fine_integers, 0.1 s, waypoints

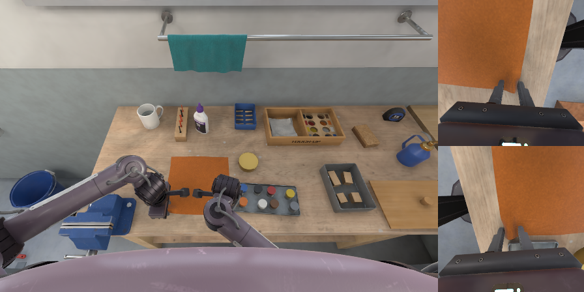R 335 -19 13, 2 0 -100, 100 0 2, 30. L 338 192 13, 2 0 -100, -100 0 -2, 30. Base. Head 0 56. Camera 124 1 739, 56 0 -83, 0 -100 0
33542,-1943,1275,22087,22111,251,3013,33786,19175,1276,-22113,22090,-211,2990,0,0,0,-6,9782

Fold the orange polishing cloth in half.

33412,-2033,1084,22194,22195,134,2282,33590,19246,1084,-22137,22277,-44,2271,-19,51,1,-48,9766
